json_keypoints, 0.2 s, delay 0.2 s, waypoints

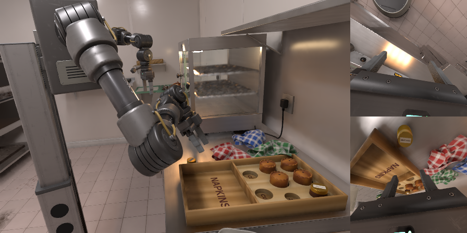R 410 -295 111, 35 -37 -86, 72 69 0, 58. L 416 325 225, 0 0 -100, 0 100 0, 110. Base. Camera 32 -913 456, 39 87 -30, 90 -43 -7
{"right": {"points": [368.2, -251.6, 214.2, 381.8, -322.4, 110.6, 438.3, -268.6, 110.7]}, "left": {"points": [416.5, 324.5, 344.5, 416.4, 389.5, 224.6, 416.5, 259.5, 224.5]}, "base": [0.0, 0.0, 0.000]}

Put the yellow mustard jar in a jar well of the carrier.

{"right": {"points": [335.8, -210.3, 179.4, 357.0, -278.5, 75.4, 406.9, -218.5, 75.4]}, "left": {"points": [416.2, 324.0, 344.6, 416.2, 389.0, 224.6, 416.3, 259.0, 224.6]}, "base": [-0.1, 0.0, 0.000]}
